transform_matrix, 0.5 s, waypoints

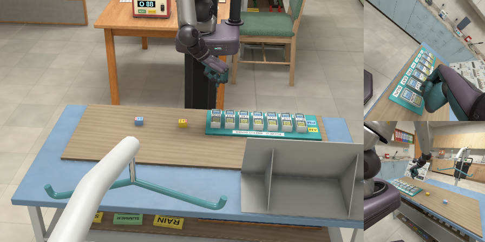R 425 98 178, 0 0 -100, -1 100 0, 0, tips 21 44 80, 17 47 124, 6 44 75, -10 40 66, -22 38 60. Base. Camera 1992 136 1037, -83 -9 -55, -11 99 0
matrix: -1.000 -0.006 -0.002 0.425 -0.006 1.000 0.000 0.098 0.002 0.000 -1.000 0.178; gripper: 0.000; thumb: 0.021 0.044 0.080; index: 0.017 0.047 0.124; middle: 0.006 0.044 0.075; ring: -0.010 0.040 0.066; little: -0.022 0.038 0.060
base: 0.000 0.000 0.000

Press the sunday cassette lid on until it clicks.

matrix: -1.000 -0.005 -0.002 0.456 -0.005 1.000 0.000 0.099 0.002 0.001 -1.000 0.077; index: 0.017 0.048 0.125
